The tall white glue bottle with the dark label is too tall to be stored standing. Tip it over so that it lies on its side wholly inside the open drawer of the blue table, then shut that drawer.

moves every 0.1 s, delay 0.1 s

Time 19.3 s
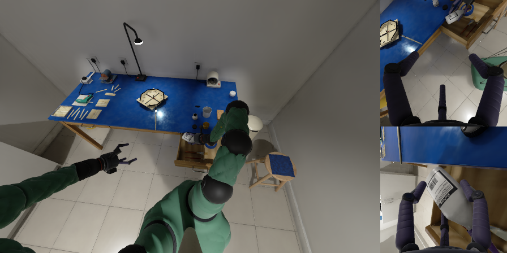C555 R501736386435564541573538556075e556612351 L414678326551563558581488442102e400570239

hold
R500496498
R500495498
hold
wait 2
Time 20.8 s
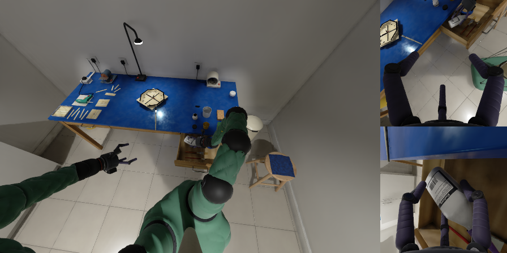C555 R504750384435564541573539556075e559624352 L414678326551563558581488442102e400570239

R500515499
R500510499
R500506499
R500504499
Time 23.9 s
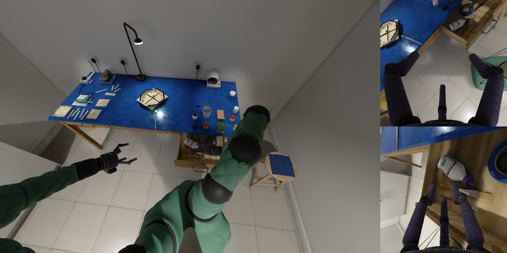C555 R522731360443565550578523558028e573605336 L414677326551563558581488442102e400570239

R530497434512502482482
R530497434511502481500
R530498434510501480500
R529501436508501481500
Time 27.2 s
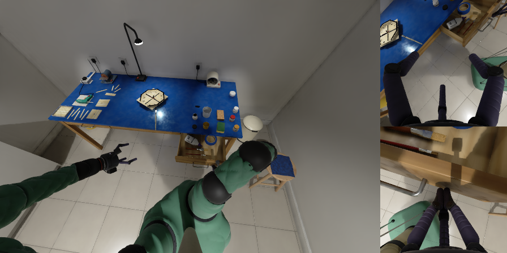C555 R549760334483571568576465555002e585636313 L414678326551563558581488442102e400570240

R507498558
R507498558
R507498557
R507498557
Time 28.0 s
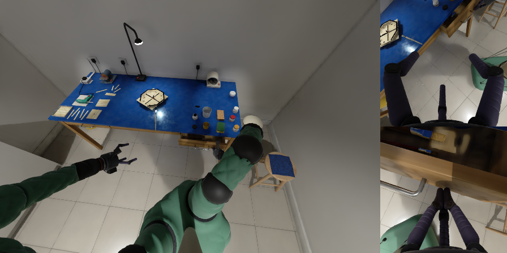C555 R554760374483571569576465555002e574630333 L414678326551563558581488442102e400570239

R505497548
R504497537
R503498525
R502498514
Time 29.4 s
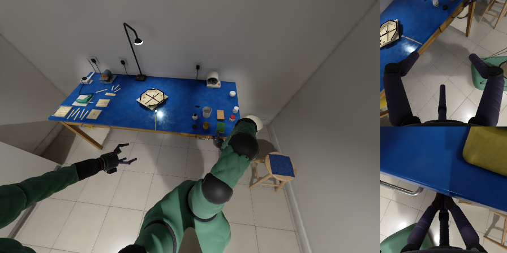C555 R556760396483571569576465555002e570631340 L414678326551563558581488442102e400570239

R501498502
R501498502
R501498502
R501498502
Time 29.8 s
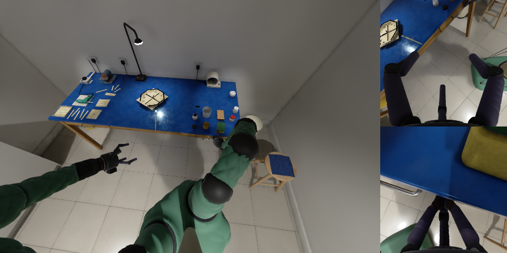C555 R556760397483571569576465555002e570631340 L414678326551563558581488442102e400570239

R500498502
R500498502
R500498502
R500498502
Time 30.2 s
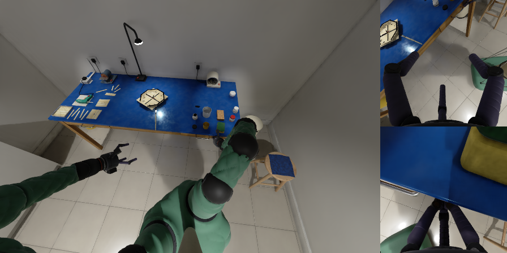C555 R556760398483571569576465555002e570631341 L414678326551563558581488442102e400570239

R501498502
R501498503
R501498504
hold
R500498499
hold
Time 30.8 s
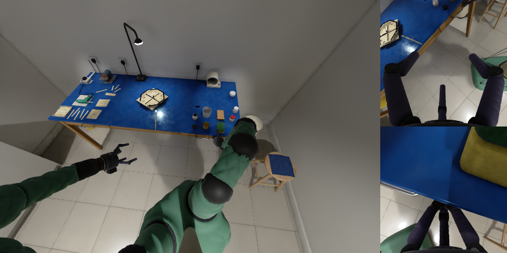C555 R556760398483571568576465555002e570631341 L414678326551563558581488442102e400570240

hold
R500498499500500500500
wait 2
R499496494
R499493488
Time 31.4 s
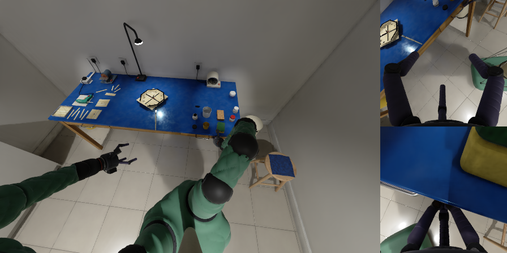C555 R556760398483571569576465555002e570631341 L414678326551563558581488442102e400570239

R497489475
R496485464500500500540
R495482455500500500540
R495480452500500500540
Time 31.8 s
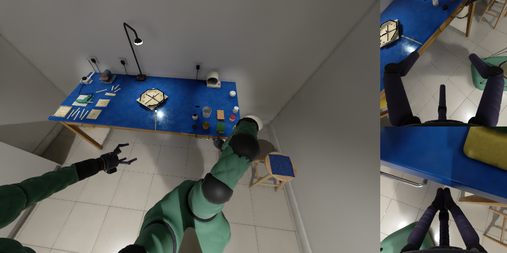C555 R555757391483571569576465555002e570627338 L414678326551563558581488442102e400570239

R495481453500500500540
R495483458500500500540
R496487468500500500540
R497490478500500500540
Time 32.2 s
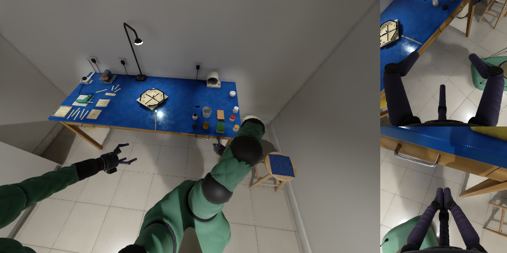C555 R554751376484571569576465555008e573621332 L414678326551563558581488442102e400570239

R498494488501500500540
R499497495500499500540
R499499498500499501539
hold
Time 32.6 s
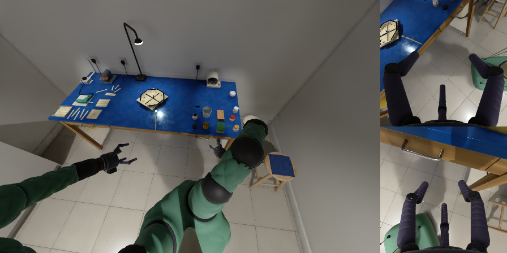C555 R553749370484571569576464555075e574619330 L414678326551563558581488442102e400570239

hold
hold
hold
hold
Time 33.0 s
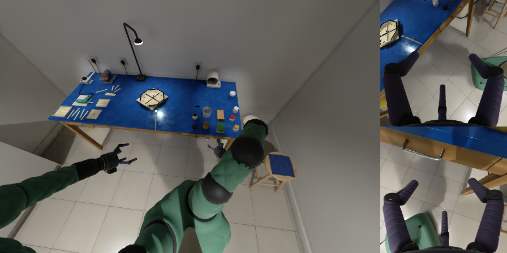C555 R553749370483571568576465555102e574619330 L414678326551563558581488442102e400570239

R500498499
hold
hold
hold
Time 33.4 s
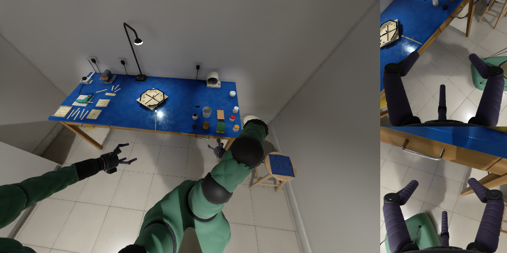C555 R553749370483571568576465555102e574619330 L414678326551563558581488442102e400570239

hold
hold
hold
hold
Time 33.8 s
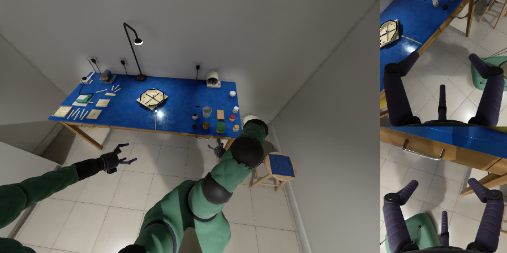C555 R553749370483571568576465555102e574619330 L414678326551563558581488442102e400570239

done
